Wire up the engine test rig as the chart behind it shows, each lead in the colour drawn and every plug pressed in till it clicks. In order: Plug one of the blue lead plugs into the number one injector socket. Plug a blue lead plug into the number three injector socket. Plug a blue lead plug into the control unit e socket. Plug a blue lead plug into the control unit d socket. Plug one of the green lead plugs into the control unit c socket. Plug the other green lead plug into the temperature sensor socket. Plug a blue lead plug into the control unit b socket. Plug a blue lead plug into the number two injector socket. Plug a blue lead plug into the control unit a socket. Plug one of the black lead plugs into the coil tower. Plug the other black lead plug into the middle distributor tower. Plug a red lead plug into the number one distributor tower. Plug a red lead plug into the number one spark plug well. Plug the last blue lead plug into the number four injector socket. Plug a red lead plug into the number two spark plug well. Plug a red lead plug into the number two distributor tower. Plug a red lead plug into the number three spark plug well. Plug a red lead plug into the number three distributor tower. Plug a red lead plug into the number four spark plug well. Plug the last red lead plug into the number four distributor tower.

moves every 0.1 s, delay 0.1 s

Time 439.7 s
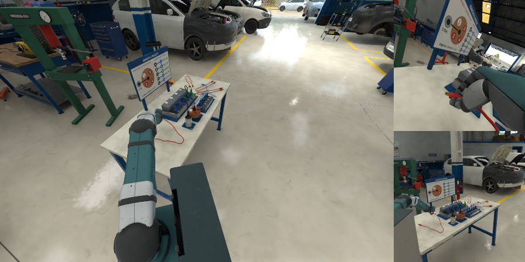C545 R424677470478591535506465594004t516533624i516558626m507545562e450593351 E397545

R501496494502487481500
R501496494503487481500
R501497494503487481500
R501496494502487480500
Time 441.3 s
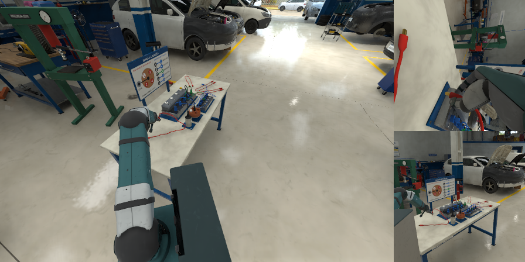C545 R429671461540571558419498558003t517534624i516558626m507545562e448580346 E397545

hold
hold
hold
hold
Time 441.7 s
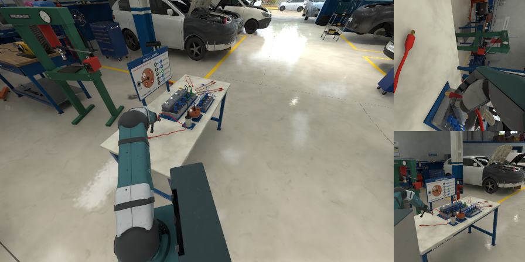C545 R429671461541569560417501556003t517534624i516559626m507545562e448580345 E397545

hold
hold
B494500503
Rt499512496i502486495 B485500509
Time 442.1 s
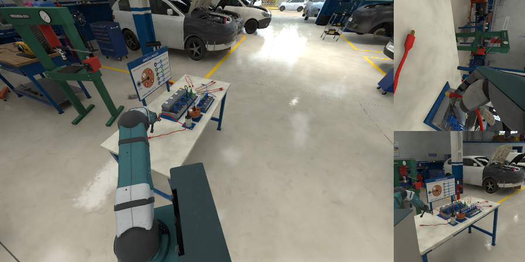C545 R429671461541569560417501556003t517534624i516559626m507545562e448580345 E397545

B473500516
R502500500500500500500 B463499521
R500500500 B454499527
B446499531
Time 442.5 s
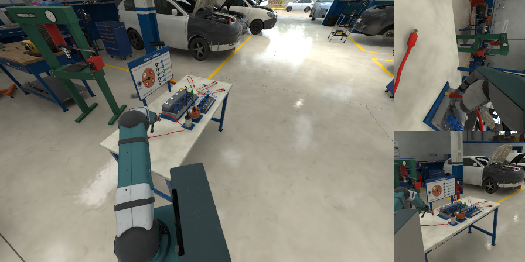C545 R430671461541569560417501556003t516533624i516558626m507545562e448580346 E397545

R500499500 B439498534
B433498539
B430497541
B428497541
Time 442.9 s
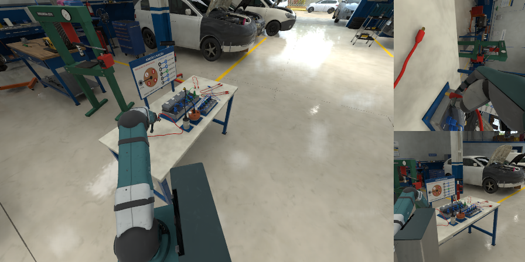C545 R429671461541569560417501556003t516533624i516558626m507545562e450580346 E397545

B428497542
R500500500 B430497540
B433498539
B437498535
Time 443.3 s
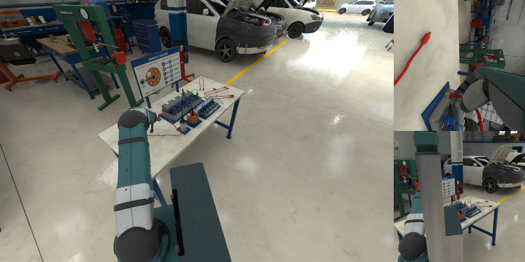C545 R429671460541569560417501556003t516533624i516558626m507545562e447580345 E397545

B444498532
B452498529
R499500500 B461499522
B471499515
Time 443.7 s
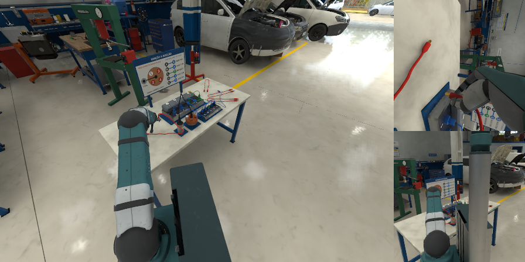C545 R429671460541569560417501556003t516533624i516558626m507545562e449580346 E397545

R502500500 B481500510
hold
R499500500
hold
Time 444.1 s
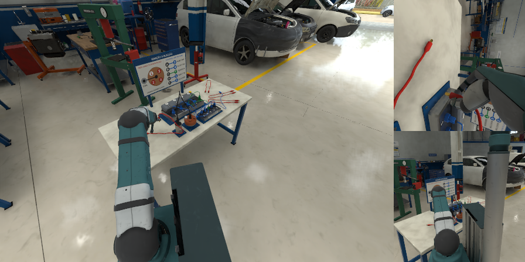C545 R429671460541569560417501556003t516533624i516558626m507545562e447580345 E397545

hold
hold
B500500500
hold
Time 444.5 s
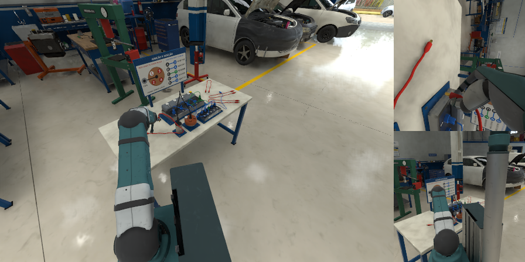C545 R429671461541569560417501556003t516533624i516558626m507545562e448580345 E397545

hold
hold
hold
hold
hold
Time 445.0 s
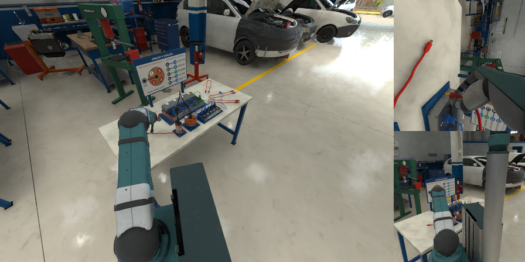C545 R429671461541569560417501556003t516533624i516558626m507545562e448580345 E397545

hold
R513497506500502499500
R526494513500503499500
R533493516501504499500
R533493516501504499500
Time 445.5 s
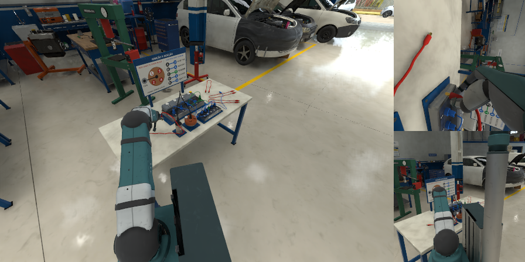C545 R437669465544568558419502559003t516533624i516558626m507545562e451581347 E397545

R534493515501504499500
R534494515500505499500
R535496513500505499500
R535497512501504498500
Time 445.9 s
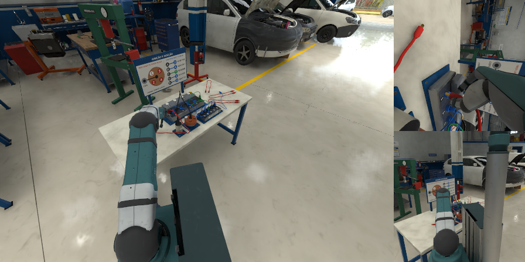C545 R451667471549567556423502564003t516533624i516558626m507545562e457584349 E397545

R536498510501504498500
R537499510501504499500
R537502508500505499500
R536502507500504499500
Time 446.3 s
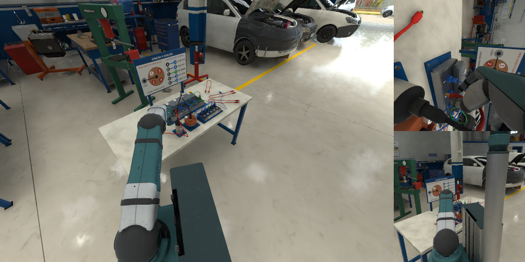C545 R464667474553566554427503568003t516533624i516558626m507545562e461587350 E397545

R531502506501504499500
R527501505501503499500t501513496
R522501504500502499500
R517501503500502499500t501515495i503484494
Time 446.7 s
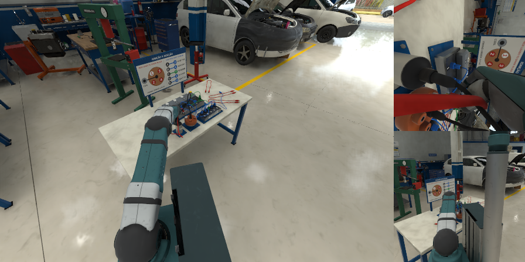C545 R477667476556565551430504572003t516533624i516558626m507545562e466591351 E397545

R508501501t501513496i503486495
hold
hold
R499500500
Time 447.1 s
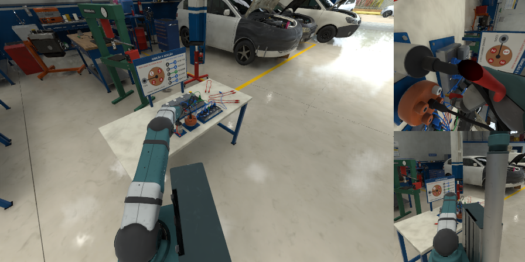C545 R480668477557565551431504572003t516533624i517558626m507545562e468592351 E397545

hold
hold
hold
R499500500
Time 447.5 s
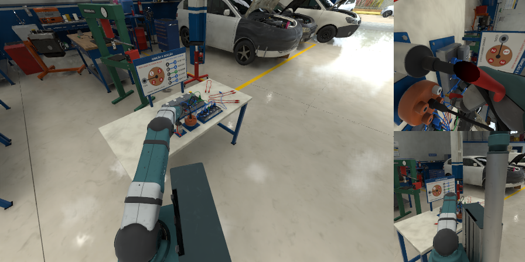C545 R480668477557565551431504572003t516533624i517558626m507545562e468592351 E397545

hold
hold
hold
hold
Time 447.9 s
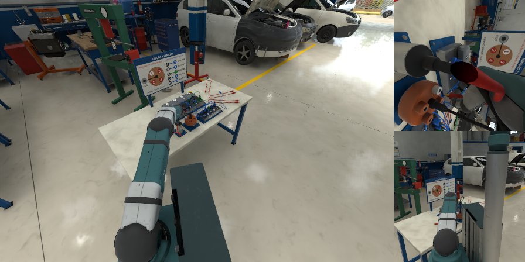C545 R480668477557565551431504572003t516533624i517558626m507545562e468592351 E397545

hold
hold
hold
hold
hold
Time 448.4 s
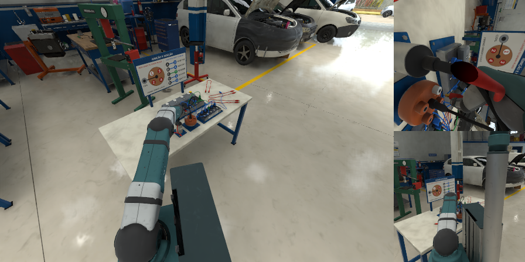C545 R480668477557565551431504572003t516533624i517558626m507545562e468592351 E397545

hold
hold
hold
hold
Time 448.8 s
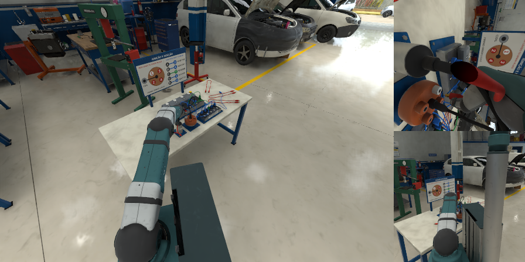C545 R480668477557565551431504572003t516533624i517558626m507545562e468592351 E397545

hold
hold
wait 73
R500499500498503505500
R500498501496507511500
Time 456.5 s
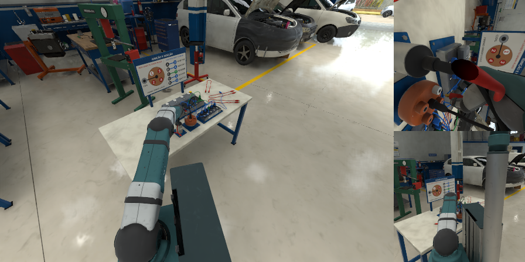C545 R480668477557565551431504572003t516533624i517558626m507545562e468592351 E397545

R500497502494509513500t501515495i501484494
R500497502494509512500t501513496i501486495
R500498501497506508500
hold
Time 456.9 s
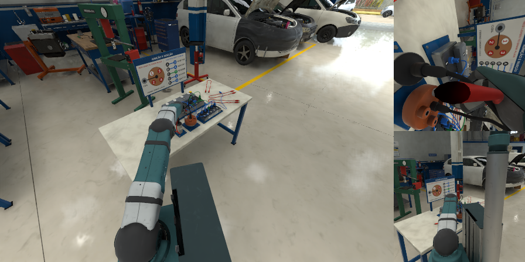C545 R481667477551577538441499580003t516533624i516558626m507545562e469596352 E397545

hold
hold
hold
hold
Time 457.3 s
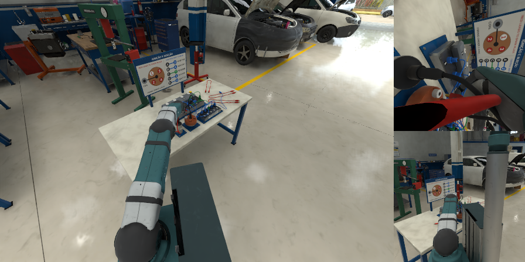C545 R481667477550578538441498581003t516533624i516558626m507545562e469596352 E397545

hold
hold
hold
hold
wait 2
